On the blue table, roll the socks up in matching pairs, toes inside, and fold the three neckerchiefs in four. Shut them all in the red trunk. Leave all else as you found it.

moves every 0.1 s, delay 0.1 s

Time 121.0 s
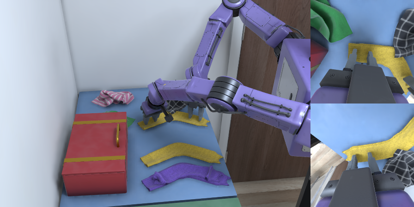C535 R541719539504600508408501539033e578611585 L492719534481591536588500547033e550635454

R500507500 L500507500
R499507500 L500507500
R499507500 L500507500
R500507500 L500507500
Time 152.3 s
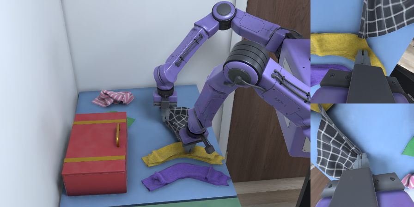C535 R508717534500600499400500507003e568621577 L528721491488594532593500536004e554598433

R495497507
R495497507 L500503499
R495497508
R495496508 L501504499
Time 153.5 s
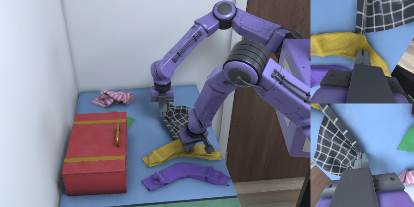C535 R506715538500600498400501506003e568621578 L528721492487594533593500536004e554598433

hold
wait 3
R499500501501501501500
L501505498
L500507499
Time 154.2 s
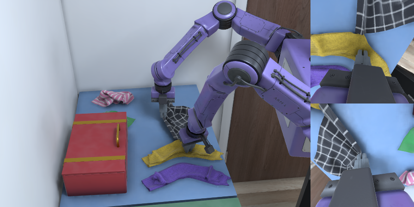C535 R506715538500600499400500507003e568621578 L528721492487594533593500536004e554598433

L500508499
L500509499
R498501502
hold
hold
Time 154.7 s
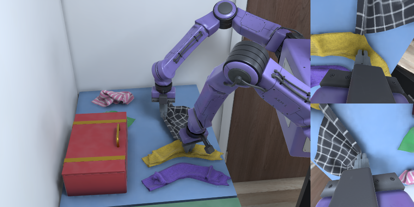C535 R506715538499600499400500507003e568620578 L528721492487594533593500536004e554599433

R498501501 L500509500
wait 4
R497500503
R496499505
R495498507
R495498508501500500500
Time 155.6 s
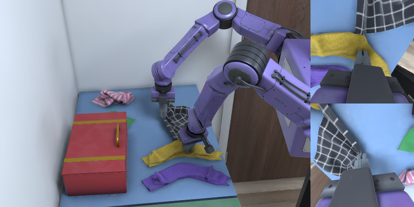C535 R506715538500600499400500507003e568621578 L528721492487594532593500536004e554599433

R495498508
R494498509 L501510499
R494497509
R494497509 L501510498
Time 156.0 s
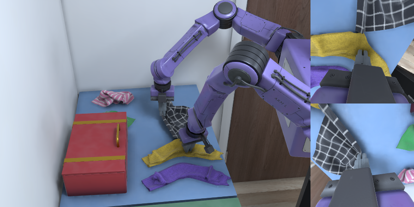C535 R505714539500600499400500507003e569620579 L528721492487594533593500536004e554599434

R493497510
R493497510
R493497510
R494497509
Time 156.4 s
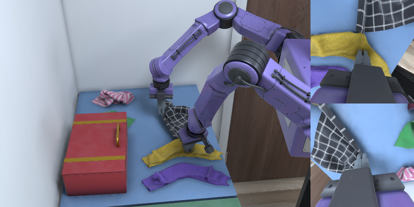C535 R504713542500600499400500507003e569620579 L528721492487594533593501536004e554599434

R494497509
R493497510 L501511498
R493497510502501501500
R493497510
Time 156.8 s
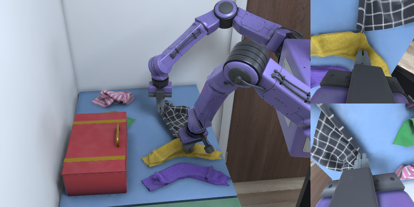C535 R503712544500600499400500507003e569620580 L528721492487593533593501536004e554599434

R494498509
R494497509
R493497510
R493497510
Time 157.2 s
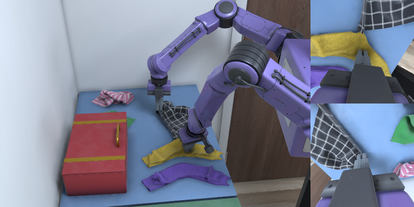C535 R502711545499600500400499507003e570620580 L528721492487593533593501536004e554599434

R493497510
R493497510
R494498508
hold
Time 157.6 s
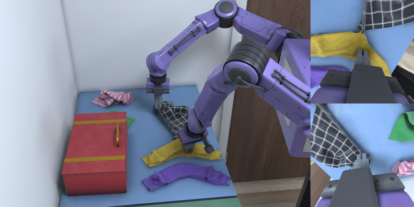C535 R501710547499600500400499507003e570620580 L528721492487593533593501536004e554599434

L501511498
hold
hold
hold
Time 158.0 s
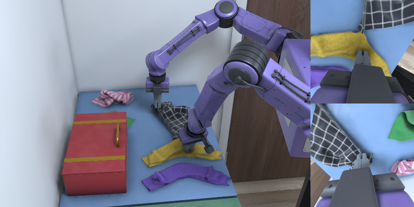C535 R500710548499600500400499507003e570620580 L528721492487593533593501536004e554599434

hold
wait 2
R502505495500501500500
R507510486498501500500
R512515478497501501500e500504502
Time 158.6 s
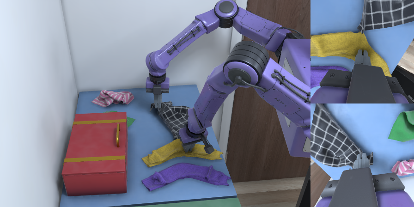C535 R501711546499600499400500507003e570620580 L528721492487593533593501536004e554599434

R514515475496500501514
R512511478496500501500
R508504484496500500530
R504499490497500500500
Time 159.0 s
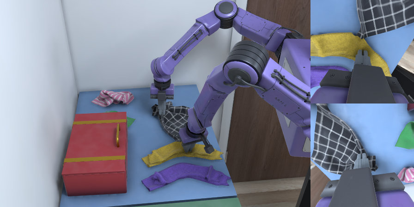C535 R506714539498600495400499508003e570621581 L528721492487594533593501536005e554599434

R502497494497500500540 L501510498
R502496495497500500536
R503496494496500500513
R509492487492499500500
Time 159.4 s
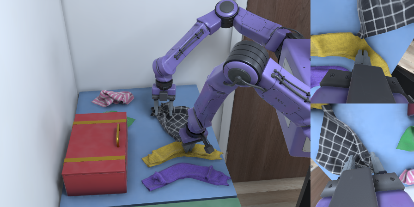C535 R507713538498600492400499508055e571621582 L528721492487594533593501536005e554599434

R516489480487497500504
R522486474483496500500
R524487473482495500500
R521496472483496500500
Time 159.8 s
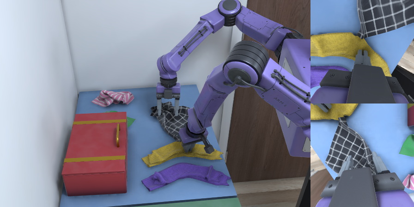C535 R513709531498597476400499504059e576621588 L528721492487594533593501536005e554599434

R518507473486496500500
R515516473487497500500
R513518475489497500500
R509514482492498500500
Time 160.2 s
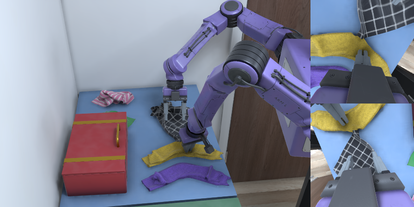C535 R518711522499593462400499501059e578625591 L528721492487594533593501536005e554599434

hold
hold
hold
R499501499
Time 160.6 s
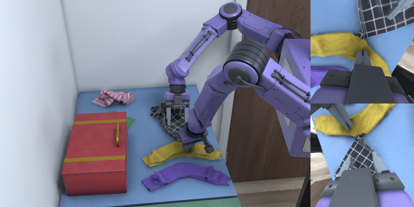C535 R520713520499591459400499500059e578627591 L528721492487594533593501536005e554599434

hold
R499508497e497507499
R498520493
R498525491
R498520493
hold
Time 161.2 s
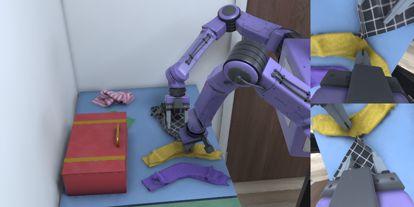C535 R520718517499591459400499499059e575630590 L528721492487594533593501536005e554598434

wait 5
R498501499
hold
hold
hold
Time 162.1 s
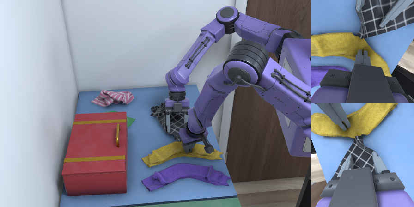C535 R520720517499591459400499500059e575630589 L528721492487594533593501536005e554598434

hold
R499503500
R499506500
R499508500
R499509500
R499508500
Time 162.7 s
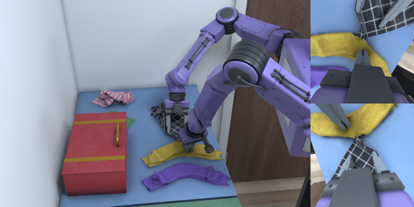C535 R520721517499591459400499500059e575631589 L528721492487594533593501536005e554598434

R499501500
hold
hold
hold
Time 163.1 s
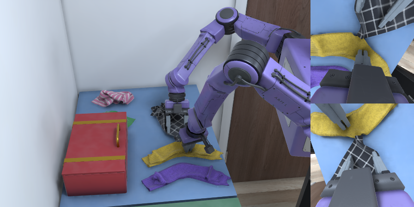C535 R520721517500591459400499500059e574631589 L528721492487594533593501536005e554598434

hold
hold
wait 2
R499502499500500500490
hold
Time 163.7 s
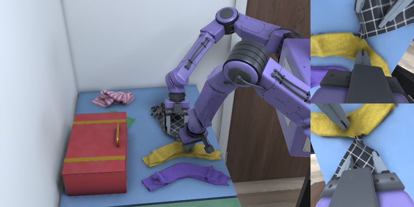C535 R520721517499591459400499500049e575631589 L528721492487594533593501536005e554598434

R500503499
hold
R500502500500500499490
hold
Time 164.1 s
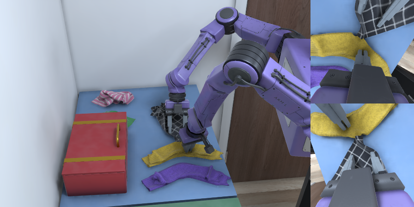C535 R520721517499591459400499500040e575631589 L528721492487594533593501536005e554598434

R499503500
hold
hold
hold
hold
hold
R499503499
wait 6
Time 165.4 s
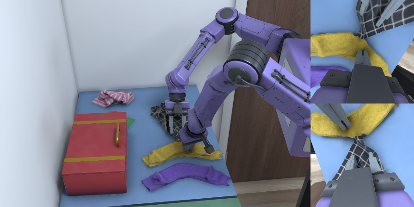C535 R520721517500591459400500500039e574631589 L528721492487594533593501536005e554598434

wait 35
R499504500500499500490
hold
R500503500500500500497
hold
R499503500500500500490 L500511499
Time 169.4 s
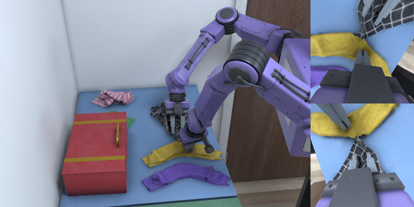C535 R520721517500591459400499499027e574631589 L528721492487594533593501536005e554599434

hold
R499504500 L501510499
hold
R499503500500500500491
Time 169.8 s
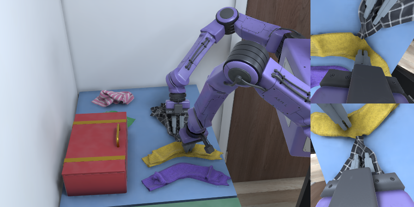C535 R520721517500591459400499499018e575631589 L528721492487594533593501536005e554599434

R500503500
hold
hold
hold
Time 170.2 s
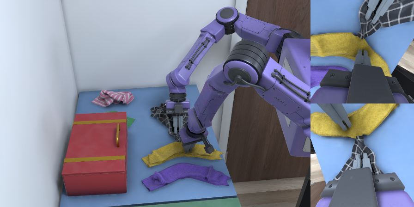C535 R521721517499591458400499499009e575631589 L528721492487594533593501536005e554598434

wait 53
R498495500500500499500
R497489501499499498500
R496488500
hold
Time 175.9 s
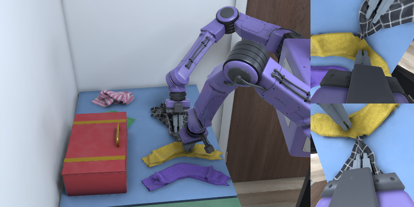C535 R520719517501591458400500499008e575630589 L528721492487594532593501536005e554598434

R498497500
hold
R499500500
hold
R499500501
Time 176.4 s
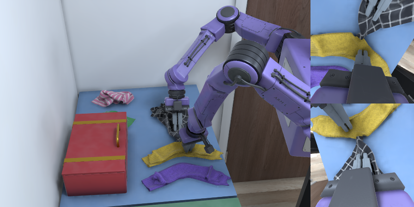C535 R520718517501591458400500498008e575630589 L528721492487594532593501536005e554598434

R498500503
R497499505
R496498507
R496498507
R497498507500500500495
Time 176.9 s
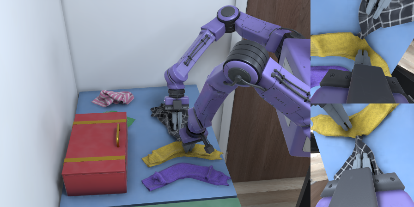C535 R519717518501591458400500498007e576629590 L528721492487594532593501536005e554598434

R497499507
R497498507
R497498508
R496498508
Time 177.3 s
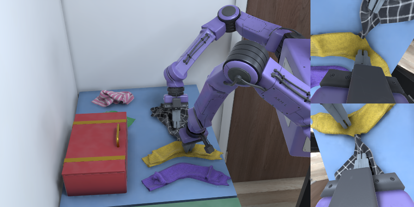C535 R519716520501591458400500498002e577629591 L528721492487594532593501536005e554598434

R496498507
R496498507
R496498507
R496498508
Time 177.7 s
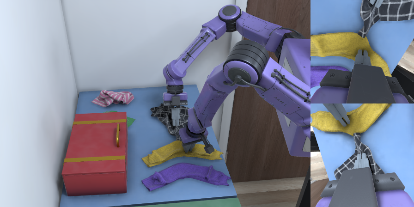C535 R518715522501591458400500498002e578629592 L528721492487594533593501536005e554598434

R496498508
R496498508
R496498509
R496498509
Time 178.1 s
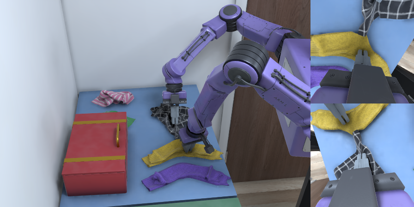C535 R518715524501590457400500498002e579629592 L528721492487594533593501536004e554599434

R496498509
R496498509
R495497510
R495497510
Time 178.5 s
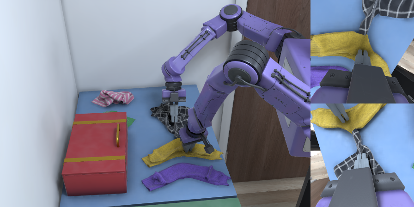C535 R517714526501590457400501498002e579629593 L528721492487594533593500536004e554599434

R495497511 L501511498
R495497511
R495497512
R494497512
